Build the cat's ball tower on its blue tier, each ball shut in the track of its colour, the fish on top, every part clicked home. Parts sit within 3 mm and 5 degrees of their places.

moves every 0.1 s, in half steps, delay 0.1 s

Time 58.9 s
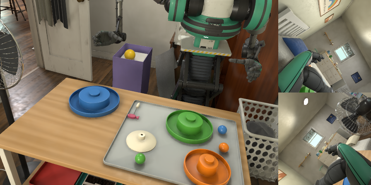C533 R467594519530482406405486472096t515488623i521606624m504606625r487607622l472604602e482529579 L612598470408483466464505593096t515512623i521394624m504394625r487393622l472396602e678625587

hold
B502500506
B508499521
B515498539
L499502494 B520497551
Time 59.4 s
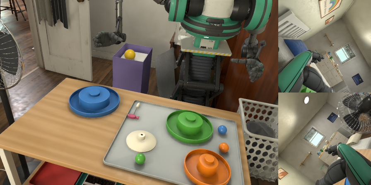C533 R469594510535482408407486467096t515488623i521606624m504606625r487607622l472604602e481529569 L617597469410482461459505591096t515512623i521394624m504394625r487393622l472396602e677625588

B521497552
B517497543
B509499525
hold
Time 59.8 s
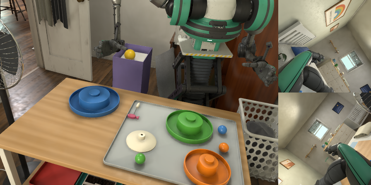C533 R476595486546483413411487456096t515488623i521606624m504606625r487607622l472604602e481529549 L628598462415483451449504586096t515512623i521394624m504394625r487393622l472396602e673625590

hold
hold
hold
hold
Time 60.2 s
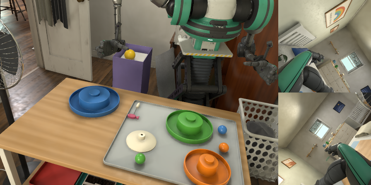C533 R476594488546482413411486456096t515488623i521606624m504606625r487607622l472604602e481529549 L628598464415483450449505586096t515512623i521394624m504394625r487393622l472396602e673625590

hold
hold
hold
Rm500497500
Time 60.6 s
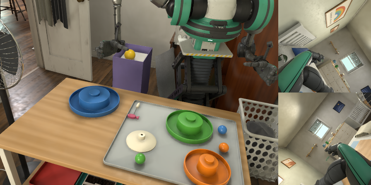C533 R476594487546482413411486456096t515488623i521606624m504606625r487607622l472604602e481529549 L628598464415482450449505586096t515512623i521394624m504394625r487393622l472396602e673625590

Ri498500500m500480498r500487501l500497502
Ri496500500m501453483r500460494l502476507
Ri495500500m502445459r502439468l506444494
Rm502462455r503450451l507440465
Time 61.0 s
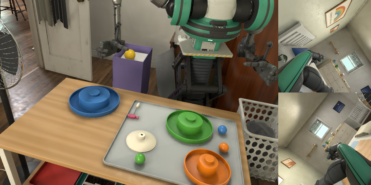C533 R476595487546482413411486456079t515488623i517606624m505558606r487563613l474574609e481529549 L628598464415483450449505586096t515512623i521394624m504394625r487393622l472396602e673625590

Ri498500500m501486468r502477458l504464454
Rr501496479l501492468
Rl500501486
Rt500501500i500499500r500500494l501501494
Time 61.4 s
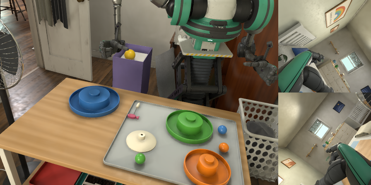C533 R476594487546482413411486456072t515488623i515605624m506544575r490540571l478539563e481529549 L628598464415483450449505586096t515512623i521394624m504394625r487393622l472396602e673625590

R512504492505500502500t500506501i500493501
R531510481511500506500t500511501i500488501
R551518463519500509500t500515501i500485501
R566526448526500513500t500513500i500486500
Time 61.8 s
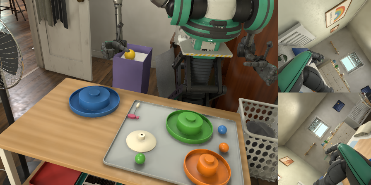C533 R482597484546490412412487455054t515499624i516593625m506544575r490540566l479539559e482527548 L628598464415483450449505586096t515512623i521394624m504394625r487393622l472396602e673625590

R575530433531498514500t500512500i500494500
R578530425533498514500t500506500i500495500
R580528424530500513500t500507500i500494500e501500488
R582528425528500513500t499500500i500499500e495514485
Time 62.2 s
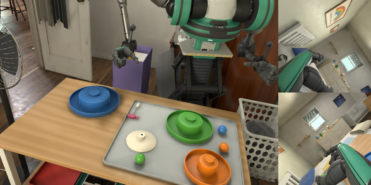C533 R497604469547512412413488452038t515510624i516583625m506544575r490540566l479539559e482527547 L628598464415483450449505586096t515512623i521394624m504394625r487393622l472396602e673625590

R586526428526500513500t500501500i499500500
R591522430525500511500t500499500
R596522436524500509500
R599520442522500510500
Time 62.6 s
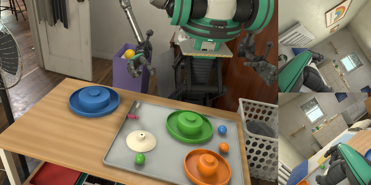C533 R515609455545530416414490450038t515511624i515583625m506544575r490540566l479539559e478536544 L628598464415483450449505586096t515512623i521394624m504394625r487393622l472396602e673625590

R595518452519498509500
R586516463517500508500
R574514470515500509500
R555512481511500506500
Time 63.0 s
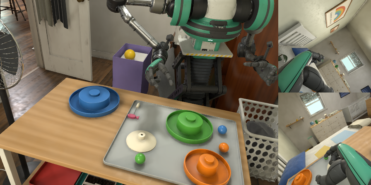C533 R533613447543543421414491449038t515511624i515583625m506544575r490540566l479539559e474564546 L628598464415483450449505586096t515512623i521394624m504394625r487393622l472396602e673625590

R536506488506500504500
R541504492504496500500e526608523
R542502492503496501500e553658553
R520506495503502503500e584678578
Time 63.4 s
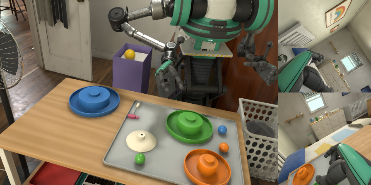C533 R542614445544546423416492447038t515511624i515583625m506544575r490540566l479539559e480590551 L628598464415483450449505586096t515512623i521394624m504394625r487393622l472396602e673625590

R505506498504504505500e595648569
R510504498e593612545
R522504494503500503500e568572515
R524504491505500502500
